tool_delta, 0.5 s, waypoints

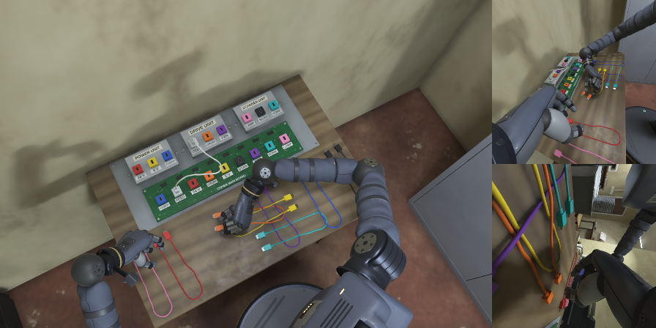R -34 1445 340, -79 58 -19, 23 0 -97, 13, tips 15 27 124, 16 67 126, 7 44 74, -10 40 66, -21 39 60. L -201 1259 213, 36 92 -15, -38 0 -92, 16, tips 16 -25 124, 15 -69 126, 6 -44 74, -10 -40 66, -21 -39 59. Base. Camera 1489, 2 94 35, 100 -3 0

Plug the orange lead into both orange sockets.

R526500517500501500499t500500500i500500500m500500500r500500500l500500500 L500500500500500500501t500500500i500500500m500500500r500500500l500500500 B500500500
